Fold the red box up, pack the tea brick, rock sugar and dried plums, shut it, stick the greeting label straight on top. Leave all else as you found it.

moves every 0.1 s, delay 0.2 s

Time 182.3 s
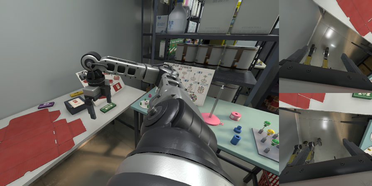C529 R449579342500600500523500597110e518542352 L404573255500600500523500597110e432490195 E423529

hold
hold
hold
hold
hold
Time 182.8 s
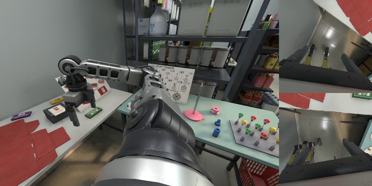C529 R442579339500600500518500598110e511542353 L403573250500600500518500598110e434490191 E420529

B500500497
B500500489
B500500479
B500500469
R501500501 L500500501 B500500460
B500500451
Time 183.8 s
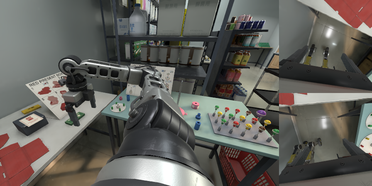C529 R442579339500600500518500598110e511542353 L403573250500600500518500598110e434490191 E420529

B500500421
B500500419
R501500501 B500500418
B500500418
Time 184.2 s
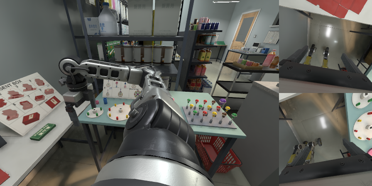C529 R443579339500600500518500598110e511542353 L403573250500600500518500598110e434490191 E420529

R500500500 B500500419
B500500422
L500500500 B500500425
B500500430
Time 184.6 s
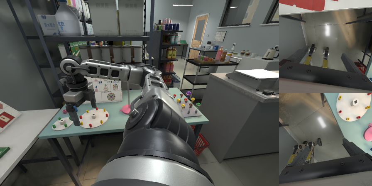C529 R443579339500600500518500598110e512541353 L403573250500600500518500598110e434490191 E420529

B500500436
B500500443
B500500451
R499500499 B500500460
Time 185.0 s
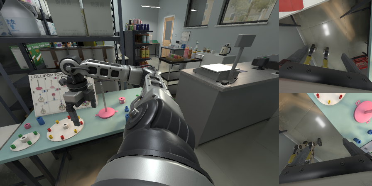C529 R443579339500600500518500598110e514542353 L403573250500600500518500598110e433490193 E420529

B500500469
L499500499 B500500478
B500500488
R499500500
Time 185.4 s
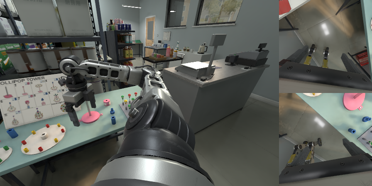C529 R442579339500600500518500598110e512542353 L403573250500600500518500598110e434490192 E420529

L500500499
hold
hold
hold
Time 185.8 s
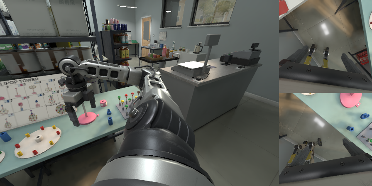C529 R442579339500600500518500598110e511542353 L403573250500600500518500598110e434490191 E420529

L512498515507484492500e492507494
L524496530513468484500e489510491
L527492536515461480500e491508493
L525488537514461479500e495504495
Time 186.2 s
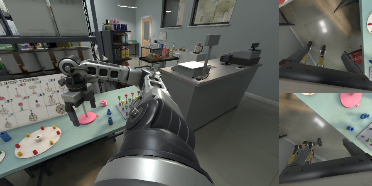C529 R442579339500600500518500598110e511542353 L406572254507599507502493600110e432491190 E420529

L522485537512462477500e496504496
L517483535510462476500e496504497
L513480534509463475500e497503497
L510478533509463474500e497503496
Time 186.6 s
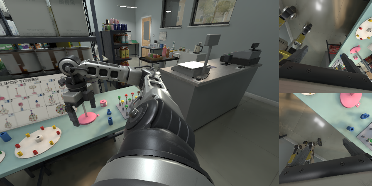C529 R442579339500600500518500598110e511542353 L416567270526590535444484582110e430494188 E420529

L506477531507464472500e497503497
L502476529506465470500e497503497
L499476528506466470500e498502498
L496476525505467469500e498502497
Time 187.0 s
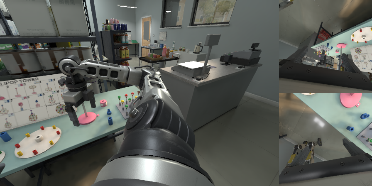C529 R442579339500600500518500598110e511542353 L420558284532573560408508539110e429495187 E420529

L492476522504468467500e498502498
L489476520504469466500e498502498
L486478518504470466500e498502498
L483480515504471467500e498502497
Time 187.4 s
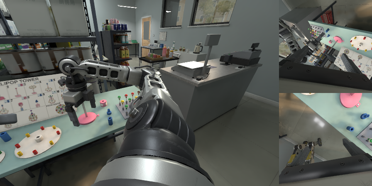C529 R442579339500600500518500598110e511542353 L417546295527551582418556491110e428496186 E420529

L474485509504471474500e500498496
L464491502502471484500
L452498495499471498500
L444505491496471509500
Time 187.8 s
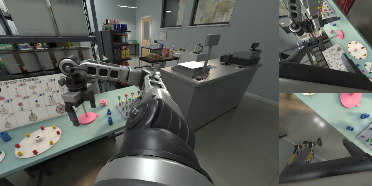C529 R442579339500600500518500598110e511542353 L408540299510540591451582469110e428496186 E420529

L442506487494470513500
L443504482493470514500
L446499473493470514500
L449494464493470514500e522485518
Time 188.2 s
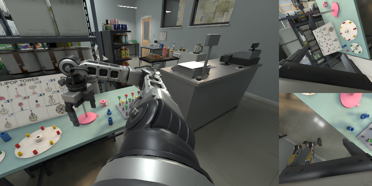C529 R442579339500600500518500598110e511542353 L382542294461544581463573443110e434490190 E420529

L451492460493470514500e516492515
L456493462493472513500e508500513
L473496476495482509500
L490499491
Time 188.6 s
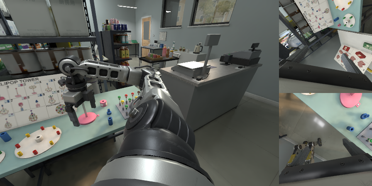C529 R442579339500600500518500598110e511542353 L363539280427540556477563426110e440486195 E420529

hold
hold
R490497477487509504500 L500506495507493493500e490505491
R481493453474518508500 L500511489514485486500e479512481
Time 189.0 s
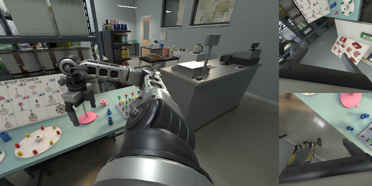C529 R442579339500600500518500598110e511542353 L359538276420537547482560422110e441486197 E420529

R477486444468522507500 L499514485517482483500e473517476
R479479445467523504500 L500513485517482483500e474520478
R480472449465524501500 L502514486516481483500e483516486
R480467452464524498500 L503515486516480484500e491510494
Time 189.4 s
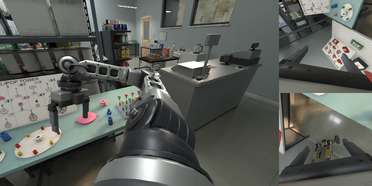C529 R435575321487593467540536585110e510544353 L359543271419544538510575434110e434491191 E420529

R481461457462524495500 L505515486516480484500e495505496
R481456462461523492500 L506516486516480484500
R481452469461522489500 L508516486515480484500
R481450475460521486500 L509516487514479485500
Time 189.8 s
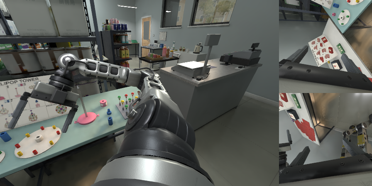C529 R427560302472567431565566538110e510545353 L360549265422556527545581462110e428495186 E420529

R481449483459520484500 L511516488513478485500
R482449490460519482500 L513517488513478484500
R481451498460517480500 L514516488513478484500e498503498
R481454504460514479500 L516516489512477485500
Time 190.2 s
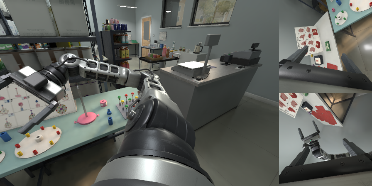C529 R419539292458527413581554478110e509546353 L365556259429569516569572497110e426498185 E420529

R480459511459512478500 L518515490511477485500
R480463517460512478500 L519515491511477485500
R478469524465514482500 L520514491510476485500
R476476532471518486500 L522513492509476485500e498502500
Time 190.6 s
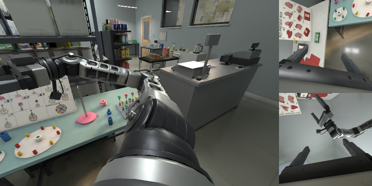C529 R411520295443492418582502443110e509546353 L372562255443582508579552534110e425499184 E420529

R472486542479524492500 L524513494508475485500
R469492550487530496500 L525512495508475485500
R469496555491532498500 L526511496507475484500
R473497557493533499500 L527509495506475484500
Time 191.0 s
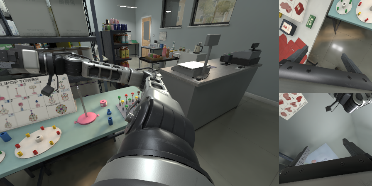C529 R398512313417476450555462425110e512544353 L383569251463593502566525571110e424502183 E420529

R484500560493534498500 L529507497505475484500e499502499
R494502562493534498500 L530505498504475484500e500501500
R499504563493533498500 L531504499503475484500e499502499
R500505560493531498500e490511499 L528504500502477485500
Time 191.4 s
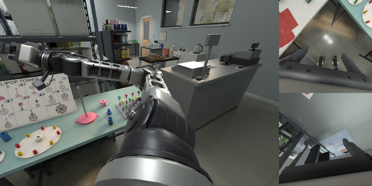C529 R391511338403476498514452414110e513541353 L395572250485599499539506592110e423503183 E420529

R500503538495520498500 L517502500501486490500
R500502514499508499500 L506500500501495496500
L501500500
hold
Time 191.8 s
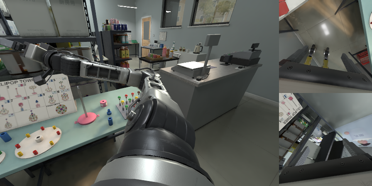C529 R391513355406479528488445417110e511545353 L403573250500600500518500598110e422504182 E420529

R500500499500500500500
hold
R501507506490502500500 L499501496
R503520517473505499500 L497501490500501500500
R506531523460508499500 L495502486500502500500
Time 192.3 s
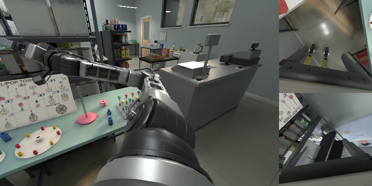C529 R391514356407480530487441420110e510545353 L403573250500600500518500598110e422504181 E420529

R508536522456511499500 L495502485500503500500
R510540519456512498500 L496503485
R512543515456513497500 L495502485500502500500
R516545510457515497500 L495502485500502500500
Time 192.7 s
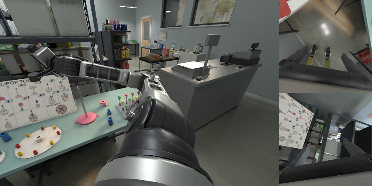C529 R394529365412506548478407471110e510547353 L401574243500600500521500598110e421504176 E420529

R518547505458517496500 L495502485500502500500
R521549499459518494500 L495502485499502500500
R525549493460519492500 L495502485499502500500
R530547486462521490500 L495503485500503500500
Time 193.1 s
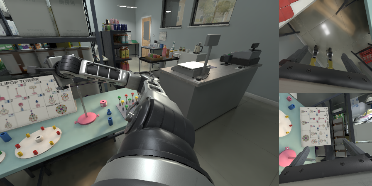C529 R400546367424539552474408529110e509549352 L399575238500600501524500597110e420505171 E420529

R533544481464522489500e496506499 L495502484
R535539476466523487500e496504500 L495502484500502500500e502499488
R539534473468523485500 L496502485500502500500
R541528471471523483500 L496502486500503500500
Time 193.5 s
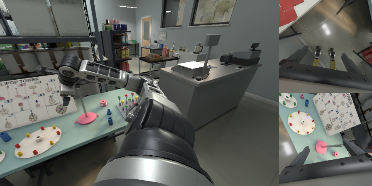C529 R415567359451578538483449584110e508551352 L396576230500600500528500596110e421505164 E420529

R543524468474522480500e500496501 L495502485
R543518466476521479500e504485503 L495502485500502500500
R543512465479520478500e504483503 L495502485500502500500
R529506461484517483500e495496501 L495502484500502500500
